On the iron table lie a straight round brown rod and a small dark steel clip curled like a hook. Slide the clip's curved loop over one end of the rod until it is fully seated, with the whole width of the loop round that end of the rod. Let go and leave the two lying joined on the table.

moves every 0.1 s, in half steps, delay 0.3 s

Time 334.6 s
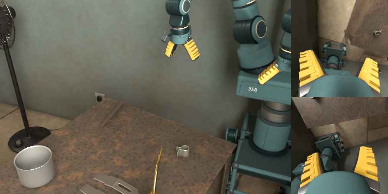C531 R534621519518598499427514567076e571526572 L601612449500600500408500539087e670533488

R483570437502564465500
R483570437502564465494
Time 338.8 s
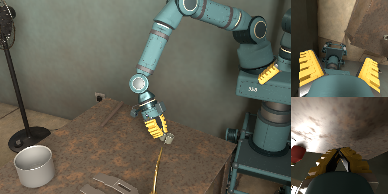C531 R508671475534583456541529587000e535570536 L601612449500600500408500539087e670533488

R437494531505450554500
R436496529505450554500
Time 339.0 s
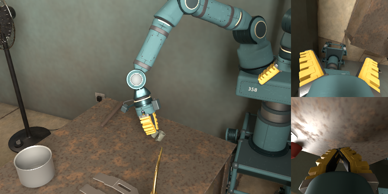C531 R501670478524590462517534592000e536568536 L601612449500600500408500539087e670533488

R437498531504450555500
R439498530503450553500
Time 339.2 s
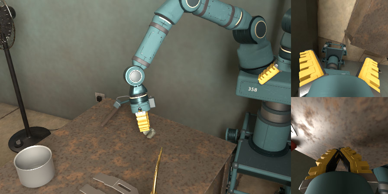C531 R494669482512594467493534594000e536566537 L601612449500600500408500539087e670533488

R439498530504450552500
R439500530505450554500
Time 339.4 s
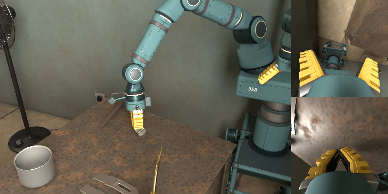C531 R487669485499595470469528591000e537565538 L601612449500600500408500539087e670533488

R435502532504450555500
R435504532504450555500
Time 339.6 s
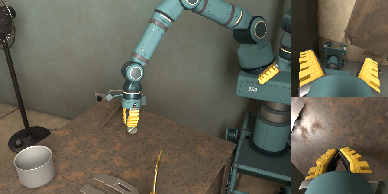C531 R481669488487594470448520583000e536565540 L601612449500600500408500539087e670533488

R437504531503452553500
R441504529504454550500
